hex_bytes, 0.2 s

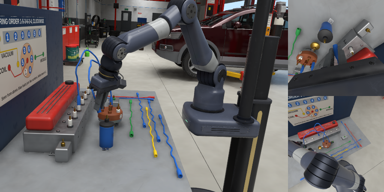R -145 308 921, -24 96 15, -53 0 -85, 13. Base. Camera 1293, 2 27 96, 100 -6 0

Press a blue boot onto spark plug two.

57178283B7926266D0FFB800800800
